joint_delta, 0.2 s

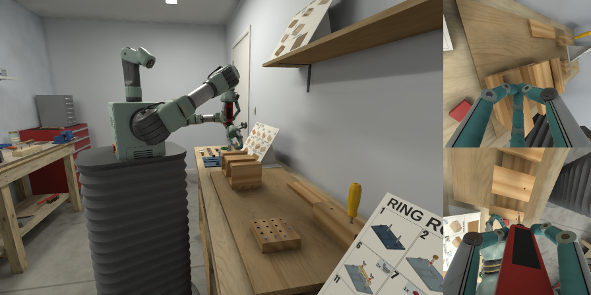R joints 119 -4 -99 56 -101 120 54, 526 64 352, 0 0 -100, -82 57 0, 39, tips 0 -22 145, 30 17 146, -23 13 146. L joints 82 33 -79 69 -83 79 -81, 618 83 176, 3 -72 -69, 3 -69 72, 0, tips 0 9 146, 5 -4 146, -8 -2 146. Torso joints 405. Base. Camera -116 -954 462, 49 84 -22, 86 -50 -1

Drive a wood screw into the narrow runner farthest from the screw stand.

R481418485385498500466485t500536476i447474454m550476450 L500499500500499499501500t500497498i497503498m505501498 B500500500
